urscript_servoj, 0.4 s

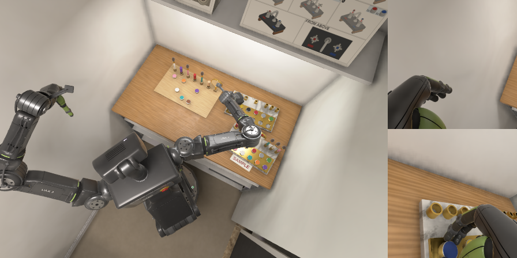R joints 86 110 -107 105 46 -69 97, 237 -674 45, 0 0 -100, 4 -100 0, 23, tips 15 27 124, 24 64 125, 6 67 125, -10 43 56, -22 42 51. L joints -35 147 92 88 105 -102 57, 400 128 535, 0 0 -100, -100 0 0, 96, tips 15 12 123, 21 -106 124, 4 -106 125, -13 -107 122, -28 -104 102. Torso joints 447. Base. Camera -180 -152 1304, 28 -15 -95, -48 -88 0
servoj([1.4927, 1.9253, -1.8669, 1.8273, 0.8039, -1.2088, 1.6998]) # right
rq_move(194) # right
set_thumb([0.015, 0.027, 0.124]) # right
set_index([0.024, 0.064, 0.125]) # right
set_middle([0.006, 0.067, 0.125]) # right
set_ring([-0.010, 0.043, 0.056]) # right
set_little([-0.022, 0.042, 0.051]) # right
servoj([-0.6058, 2.5662, 1.6017, 1.5327, 1.8385, -1.7761, 0.9908]) # left
rq_move(0) # left
set_thumb([0.015, 0.012, 0.123]) # left
set_index([0.021, -0.106, 0.124]) # left
set_middle([0.004, -0.106, 0.125]) # left
set_ring([-0.013, -0.107, 0.122]) # left
set_little([-0.028, -0.104, 0.102]) # left
set_torso([0.447])
set_base([0.000, 0.000, 0.0000])

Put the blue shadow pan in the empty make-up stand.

servoj([1.4904, 1.9228, -1.8738, 1.8238, 0.8003, -1.2015, 1.7055]) # right
rq_move(234) # right
set_thumb([0.015, 0.030, 0.124]) # right
set_index([0.024, 0.063, 0.125]) # right
set_middle([0.006, 0.065, 0.125]) # right
set_little([-0.021, 0.042, 0.051]) # right
set_base([0.000, 0.000, -0.0002])
